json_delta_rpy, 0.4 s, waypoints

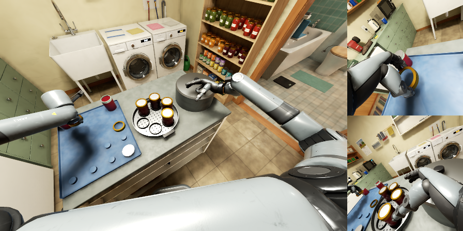R 586 -186 203, -16 89 -42, 98 18 0, 96, tips 17 -13 122, 29 106 123, 6 107 125, -13 40 67. L 558 473 121, 1 0 -100, -43 -90 0, 64, tips 17 -6 124, 27 -86 125, 6 -88 124, -13 -41 58. Camera 122 -11 643, 58 -9 -81, -15 -99 0

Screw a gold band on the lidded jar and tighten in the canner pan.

{"right": {"position": {"x": 0.3, "y": -0.3, "z": -0.3}, "thumb": {"thumb_x": 0.0, "thumb_y": 0.6, "thumb_z": -0.1}, "index": {"index_x": 0.1, "index_y": -0.2, "index_z": 0.3}, "middle": {"middle_x": 0.0, "middle_y": -0.2, "middle_z": -0.2}, "ring": {"ring_x": -0.1, "ring_y": 0.0, "ring_z": -0.1}}, "left": {"position": {"x": 34.8, "y": 85.3, "z": 23.4}, "rotation": {"roll": 0.6, "pitch": 0.3, "yaw": 37.3}, "grip": 0.52, "thumb": {"thumb_x": 2.0, "thumb_y": -28.5, "thumb_z": -3.0}, "index": {"index_x": -1.0, "index_y": 14.5, "index_z": -1.0}, "middle": {"middle_x": 0.0, "middle_y": 16.5, "middle_z": -2.5}, "ring": {"ring_x": 0.0, "ring_y": -1.3, "ring_z": -1.6}}}
